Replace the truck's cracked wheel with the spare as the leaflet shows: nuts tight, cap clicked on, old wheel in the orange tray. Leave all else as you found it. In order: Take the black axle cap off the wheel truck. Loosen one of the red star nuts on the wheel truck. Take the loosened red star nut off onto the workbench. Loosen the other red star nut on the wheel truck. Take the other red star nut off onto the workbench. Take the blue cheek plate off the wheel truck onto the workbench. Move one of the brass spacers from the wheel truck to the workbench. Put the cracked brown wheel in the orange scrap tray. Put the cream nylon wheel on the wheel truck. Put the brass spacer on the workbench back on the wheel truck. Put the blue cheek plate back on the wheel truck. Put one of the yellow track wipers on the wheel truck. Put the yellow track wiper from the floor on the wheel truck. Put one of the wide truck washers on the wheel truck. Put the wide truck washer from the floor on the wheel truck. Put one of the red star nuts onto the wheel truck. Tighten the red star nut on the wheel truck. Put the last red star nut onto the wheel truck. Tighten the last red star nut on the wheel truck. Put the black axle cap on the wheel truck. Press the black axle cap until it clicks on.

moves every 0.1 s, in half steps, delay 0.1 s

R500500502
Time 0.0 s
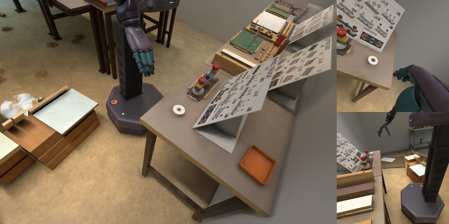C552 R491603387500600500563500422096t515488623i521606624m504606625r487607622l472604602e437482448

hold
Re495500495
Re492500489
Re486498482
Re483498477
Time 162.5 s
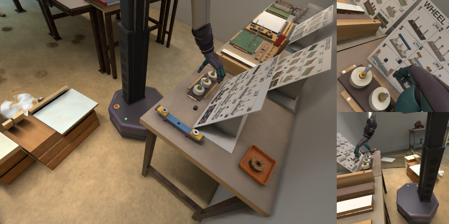C552 R575628416501600501593500463090t515495624i521599625m504601625r487601622l472599605e516499396

R483472477516536486500t500513500i500488500m500488500r500489500l500489503
R472466456510550489500t500513500i500488500m500488500r500488500l500489501
R458466427505564495500t500505500i500490500m500488500r500489500
R444472401502570498500t500504500i500495500m500495500r500495500l500499499e457472502
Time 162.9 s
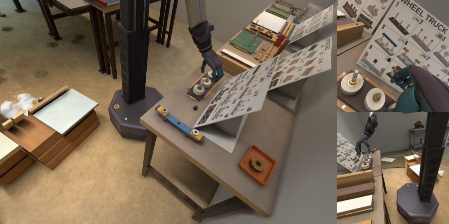C552 R572623411509599508583497444056t515512624i521581626m504585625r487585622l473582611e506499394

R430482383500572500500t500503500i500498500m500495500r500495500l500500499e453476501
R425492374500568500500t500502500i500498500m500499500e454482499
R424502370500564500500t500506500i500495500m500498500e460490498
R426508370500560500500t500502500i500498500e468498499
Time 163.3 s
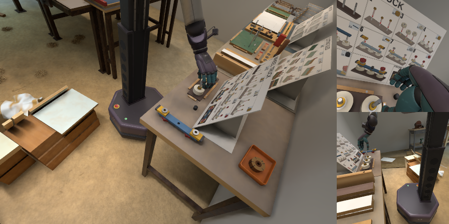C552 R561620391512599504553497415049t515515624i521577626m504580625r487579622l473580609e498494394

R426514370500558502500t500506499i500498499m500497499e476504499
R428518372500558502500t500498500i500503500m500498500
R428522372498562502500m500499500
R429530375498566500500
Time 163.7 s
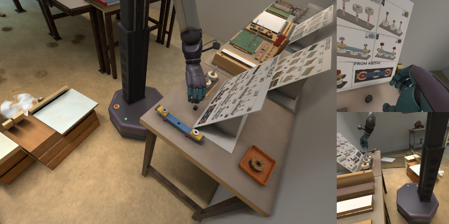C552 R548623369512599501520498402044t515518624i521576625m504578625r487579622l473580609e493494394

R434536383498572500500e522538491
R442540397500576500500e532550490
R458538427500570500500e533546493
R474530456500558502500e533544495
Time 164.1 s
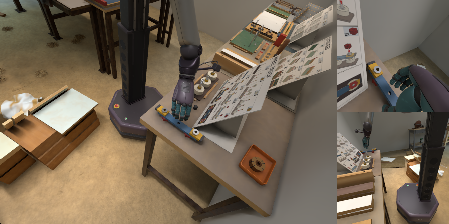C552 R537630349512599495478498402047t515516624i521578626m504578625r487579622l473580609e495500393

R488518482500536502500
hold
hold
hold
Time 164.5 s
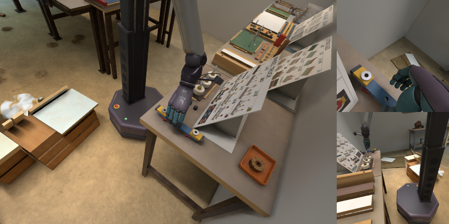C552 R535633344510599493458498409047t515516624i521578626m504578625r487579622l473580609e499505392

hold
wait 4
R500518502
R502534502500502500500
R502546502
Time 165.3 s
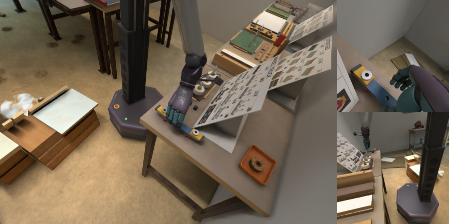C552 R535634345510599493459498409047t515516624i521578626m504578625r487579622l473580609e499506392

R500542500498502500500
R498534502
R498524502
R500512502
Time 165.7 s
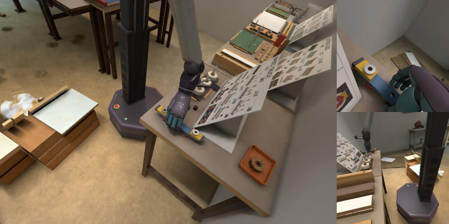C552 R535642345510599493458497409047t515516624i521578626m504578625r487579622l473580609e501513391

R500506502
hold
hold
hold
Rt500512500i500488500m500489500r500488500l500488500
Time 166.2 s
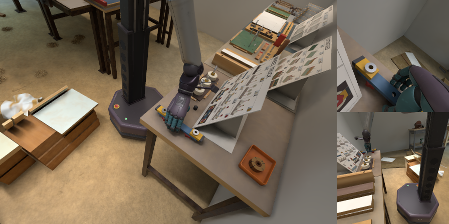C552 R535643345510599492458497409047t515516624i521578626m504578625r487579622l473580609e502515391

hold
Rt500512500i500487500m500488500r500487500l500489500
Rt500504500i500499499m500495500r500494500
Rt500500499i500497499m500498500r500495500l500495500
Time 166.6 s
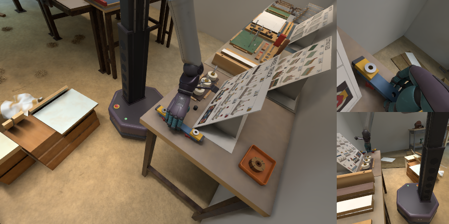C552 R535643344510599492457497410027t515525625i521569627m504566626r487565622l472568609e502515391

Rt501511497i500491498m500498499r500496500l500495500
Rt502522493i499484496m500495498
Rt502529490i499481495m500493497r501495498
R500496502
